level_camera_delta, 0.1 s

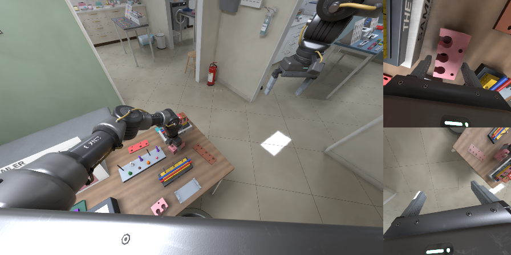R 358 304 420, 0 100 0, -100 0 4, 110. L -116 774 451, 0 100 0, 72 0 -69, 73. Base. Camera 1619, 0 78 62, 100 0 0

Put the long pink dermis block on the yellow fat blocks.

R500500500 L500507500500500500500 B500500500
